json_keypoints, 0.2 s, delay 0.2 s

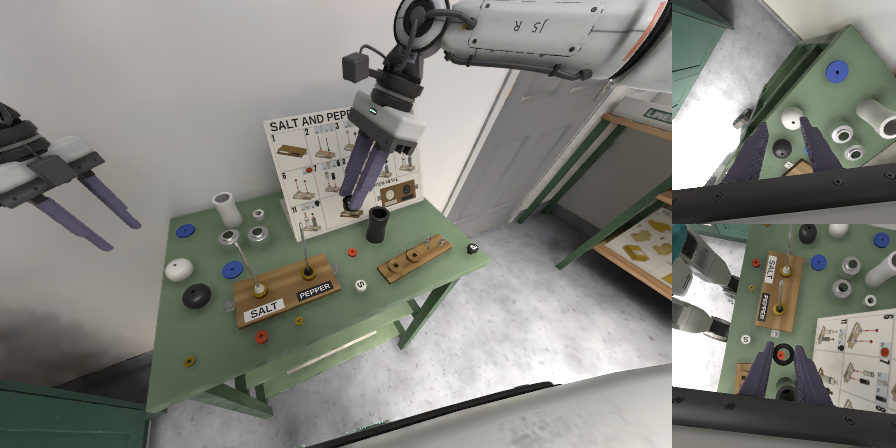R 470 -115 195, -7 33 -94, 98 21 0, 31. L 518 337 142, -9 -15 -98, 86 -52 0, 48. Base. Camera 148 -17 469, 68 -14 -72, -21 -98 0
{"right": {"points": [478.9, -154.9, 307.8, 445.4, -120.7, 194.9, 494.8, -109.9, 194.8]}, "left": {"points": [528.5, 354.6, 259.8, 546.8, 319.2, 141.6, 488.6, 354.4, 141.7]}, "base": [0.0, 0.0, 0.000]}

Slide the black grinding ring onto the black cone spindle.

{"right": {"points": [447.3, -77.9, 328.3, 416.9, -42.5, 215.6, 459.9, -33.0, 215.6]}, "left": {"points": [528.5, 354.8, 259.8, 546.8, 319.3, 141.6, 488.6, 354.5, 141.6]}}
